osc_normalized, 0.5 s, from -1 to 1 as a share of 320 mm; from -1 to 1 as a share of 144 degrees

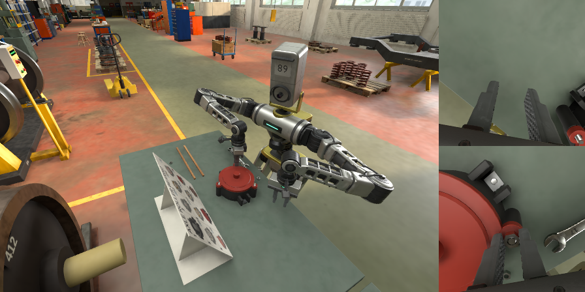R 303 -48 89, 0 0 -100, -59 -81 0, 18. L 358 270 120, 0 0 -100, 38 -93 0, 32. Base. Camera 888 539 774, -51 -64 -58, -78 62 0

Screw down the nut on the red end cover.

[0.000, 0.000, 0.000, 0.000, 0.000, 0.028, 0.39, 0.000, 0.000, 0.000, 0.000, 0.000, 0.000, 0.41, 0.000, 0.000, 0.000]
